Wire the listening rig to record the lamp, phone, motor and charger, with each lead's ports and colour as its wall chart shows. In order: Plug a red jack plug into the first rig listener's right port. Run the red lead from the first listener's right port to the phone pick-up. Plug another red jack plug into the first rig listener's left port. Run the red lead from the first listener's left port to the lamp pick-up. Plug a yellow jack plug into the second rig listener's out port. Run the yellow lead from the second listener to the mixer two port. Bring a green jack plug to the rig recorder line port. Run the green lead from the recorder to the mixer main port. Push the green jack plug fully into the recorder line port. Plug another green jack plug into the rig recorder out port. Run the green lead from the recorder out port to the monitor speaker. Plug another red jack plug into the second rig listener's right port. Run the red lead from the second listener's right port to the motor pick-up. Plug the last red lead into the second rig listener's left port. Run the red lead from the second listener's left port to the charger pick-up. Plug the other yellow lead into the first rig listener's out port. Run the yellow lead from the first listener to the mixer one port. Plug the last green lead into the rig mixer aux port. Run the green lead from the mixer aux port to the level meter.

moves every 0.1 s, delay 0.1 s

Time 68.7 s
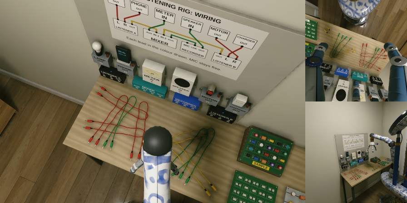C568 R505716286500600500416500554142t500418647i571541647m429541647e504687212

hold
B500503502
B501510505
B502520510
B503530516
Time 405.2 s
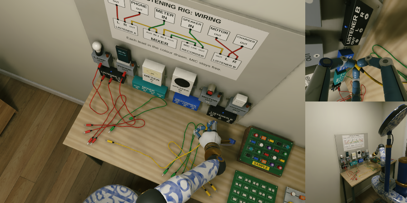C568 R568783333508564577458572445009t500489631i511505632m488507631e503699250

R510522516497503499500
R505518514
R502511509
R501504504
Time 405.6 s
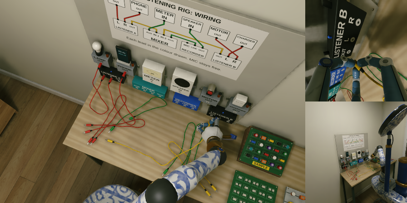C568 R573794340510567573457569443009t500489631i511505632m488507631e510706257

hold
hold
R500499501500501500500
R500499503503504499500
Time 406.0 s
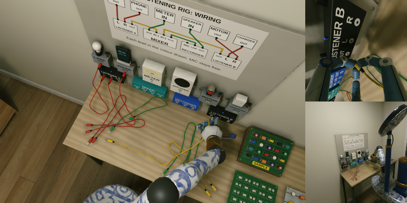C568 R573795341511567573457570443009t500489631i511505632m488507631e510706258

R501500506506507498500m516495487
R501501506507508498500i486499491
R501502506507507498500
R500501504504505498500
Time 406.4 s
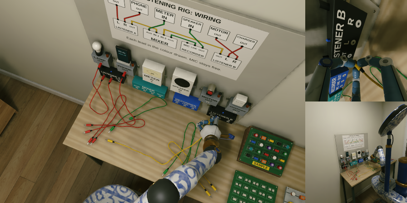C568 R574795343519562577453574452009t500489631i511505632m488507631e511706257

Rm515496488
R500500500
hold
hold
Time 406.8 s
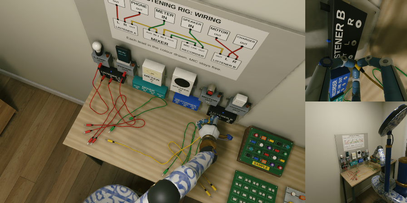C568 R574795344523559578453577456009t500489631i511505632m488507631e511706256

hold
R500498501498499502500
R502498501495498502500
R503499502496499501500
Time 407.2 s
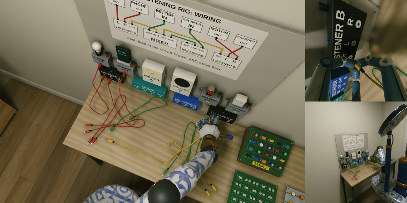C568 R574795344521561577452575454009t500489631i511505632m488507631e511706256

R502499503
R501499503
R501499502
hold
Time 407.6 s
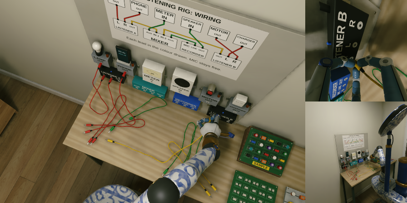C568 R575795345521563575452573452009t500489631i511505632m488507631e511707258

R501500501t500500501
Rt500505496i489495492m510493493
hold
hold
